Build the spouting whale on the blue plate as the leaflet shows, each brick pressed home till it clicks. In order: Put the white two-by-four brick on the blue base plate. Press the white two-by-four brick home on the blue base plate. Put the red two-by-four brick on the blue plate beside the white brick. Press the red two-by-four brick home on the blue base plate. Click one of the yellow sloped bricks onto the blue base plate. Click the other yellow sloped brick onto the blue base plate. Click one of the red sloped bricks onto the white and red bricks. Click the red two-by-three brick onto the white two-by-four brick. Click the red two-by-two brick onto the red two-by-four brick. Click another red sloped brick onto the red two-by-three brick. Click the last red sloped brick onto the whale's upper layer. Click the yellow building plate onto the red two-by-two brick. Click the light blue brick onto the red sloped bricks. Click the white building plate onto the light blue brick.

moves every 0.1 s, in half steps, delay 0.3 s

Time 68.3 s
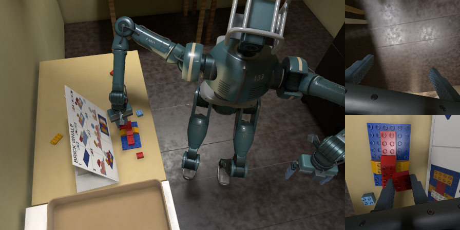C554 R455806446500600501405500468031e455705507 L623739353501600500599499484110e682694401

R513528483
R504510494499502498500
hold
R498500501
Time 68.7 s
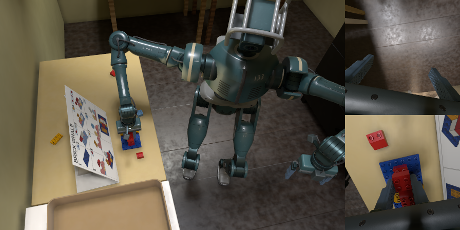C554 R460811438500600500402500480031e451713498 L623739353501600500599499484110e682694401

hold
R499506503
R499512503501500497500
R499514503
R500512500
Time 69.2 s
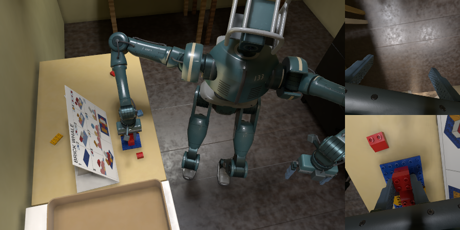C554 R460812438500600500402500480031e451713498 L623739353501600500599499484110e682694401

R501506502
hold
R498502501
hold
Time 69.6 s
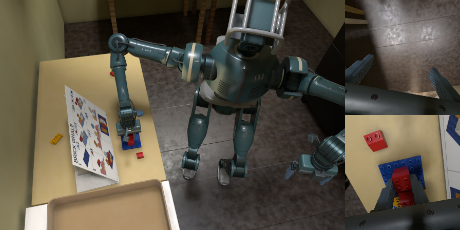C554 R460814439502600500402502480031e450714497 L623739353501600500599499484110e682694401

R499502498
R501502497
R504502499
hold
R501508502
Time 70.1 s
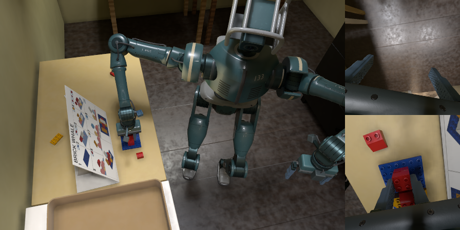C554 R460814439501600501402502480031e450714497 L623739353501600500599499484110e682694401

R499512503
R499518503
R500524500
hold
